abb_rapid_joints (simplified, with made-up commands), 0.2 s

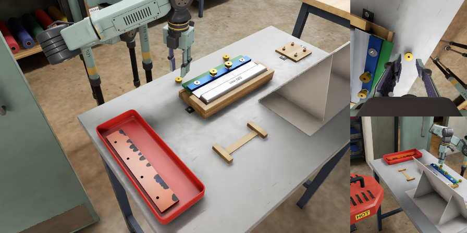R joints 49 106 -61 123 -60 104 -42, 553 97 62, 1 0 -100, -84 -55 0, 36. Torso joints 567. Base. Camera 1213 -238 603, -62 30 -73, 45 89 -1
MoveAbsJ [49.4,106.1,-60.7,122.9,-60.0,104.2,-41.7], v10, fine, tool0;
g_MoveTo 35.9;
Set_torso [567.4];
Set_base [0.0,0.0,0.0];

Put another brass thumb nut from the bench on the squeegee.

MoveAbsJ [51.0,107.0,-63.4,124.5,-60.8,100.8,-42.9], v100, fine, tool0;
